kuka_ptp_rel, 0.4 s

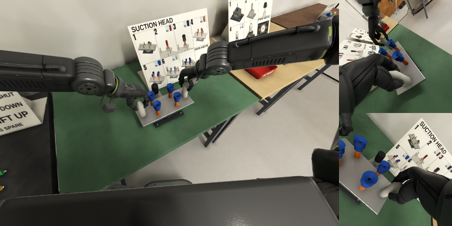R joints 118 42 -126 118 70 -40 55, 500 -102 123, -1 -1 -100, 85 52 -1, 20, tips 13 25 104, 20 59 105, 5 57 105, -8 33 49, -18 33 45. L joints 120 49 -127 130 84 -34 22, 410 88 124, -1 2 -100, -49 87 3, 20, tips 14 -24 104, 20 -56 105, 4 -58 105, -8 -34 50, -18 -33 44. Torso joints 703. Base. Camera 123 -6 510, 54 -4 -84, -7 -100 0

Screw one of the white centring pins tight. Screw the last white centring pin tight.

R: PTP_REL {A1 -0.64, A2 -12.49, A3 2.04, A4 -1.91, A5 1.65, A6 -26.00, A7 42.30}
R: GRIP(5.7)
R: SET_thumb({thumb_x -0.3, thumb_y -1.9, thumb_z 0.1})
R: SET_index({index_x 0.6, index_y 1.8, index_z 0.4})
R: SET_middle({middle_x 0.1, middle_y 2.2, middle_z 0.5})
R: SET_ring({ring_x -0.9, ring_y 0.9, ring_z -1.0})
R: SET_little({little_x -0.2, little_y 1.0, little_z -0.9})
L: PTP_REL {A1 -15.79, A2 -3.34, A3 17.09, A4 -16.26, A5 30.51, A6 -23.07, A7 -60.65}
L: GRIP(5.4)
L: SET_thumb({thumb_x -0.2, thumb_y 0.9, thumb_z 0.8})
L: SET_index({index_x -0.6, index_y 0.5, index_z -0.3})
L: SET_middle({middle_x 0.7, middle_y 0.0, middle_z 0.5})
L: SET_ring({ring_x 0.1, ring_y -0.5, ring_z -1.4})
L: SET_little({little_x -0.3, little_y -1.1, little_z -1.1})
SET_torso({t1 0.9})
